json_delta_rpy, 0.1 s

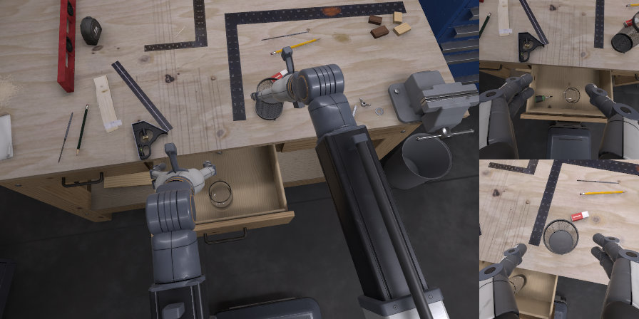R 828 -74 327, 53 12 -84, 22 -98 0, 102, tips 0 -60 146, 12 59 147, -12 59 147. L 649 173 332, 57 0 -82, 2 -100 1, 81, tips 0 50 146, 12 -48 147, -12 -48 147. Camera 399 81 1018, 35 -5 -94, -15 -99 -1

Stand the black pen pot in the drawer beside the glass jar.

{"right": {"position": {"x": 0.0, "y": 0.2, "z": -1.2}, "grip": 0.82}}
